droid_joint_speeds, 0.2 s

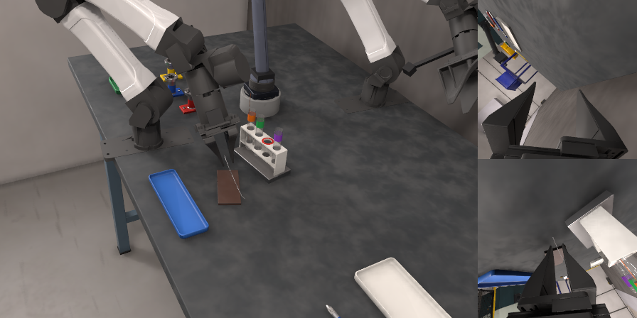R joints 50 -41 158 34 108 56, 196 -164 18, 53 16 -83, 11 96 26, 18. L joints -39 -39 145 34 46 -2, 287 333 117, 79 -25 -56, -9 85 -52, 75. Camera 903 -455 614, -72 33 -61, 37 93 5

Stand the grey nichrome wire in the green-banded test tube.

[0.01, 0.00, 0.04, -0.04, 0.00, 0.01, 0.76, 0.00, 0.00, 0.00, 0.00, 0.00, 0.00, 0.00]
